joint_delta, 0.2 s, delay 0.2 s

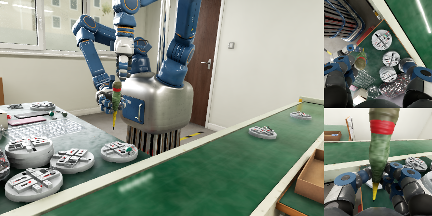R joints -2 72 19 110 -49 -40 65, 446 213 150, 32 91 -28, 95 -32 4, 14, tips 0 -21 114, 15 19 117, -16 12 119. L joints 23 24 19 99 148 -60 63, 468 293 285, 0 0 -100, 62 79 0, 87, tips 0 55 116, 16 -54 118, -16 -54 117. Torso joints 193. Camera 929 907 360, -71 -66 -24, -69 72 8

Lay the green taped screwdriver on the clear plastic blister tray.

R535426486517361612545486t500518490i500483490m501478484 L500500500500500500500518t500509500i500491500m500491500
